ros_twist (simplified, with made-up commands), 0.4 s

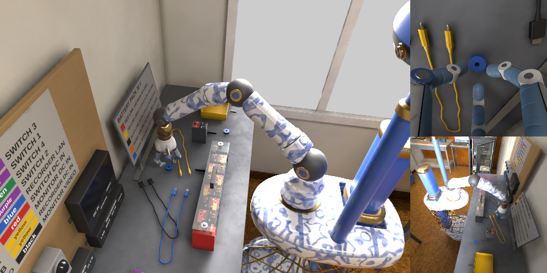R 606 -146 55, -1 -1 -100, 99 -10 -1, 29, tips 0 -25 145, 18 11 144, -18 11 144. Base. Camera 304 771 1075, 11 -73 -67, -99 -16 2

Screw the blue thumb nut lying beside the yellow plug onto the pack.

twist: {linear: {x: -0.004, y: 0.002, z: -0.036}, angular: {x: 0.00, y: -0.01, z: 0.00}}
gripper: {position: 0.039}
thumb: {thumb_x: 0.000, thumb_y: 0.000, thumb_z: 0.000}
index: {index_x: 0.000, index_y: 0.000, index_z: 0.000}
middle: {middle_x: 0.000, middle_y: 0.000, middle_z: 0.000}
cmd_vel: {linear: {x: 0.000, y: 0.000}, angular: {z: 0.000}}
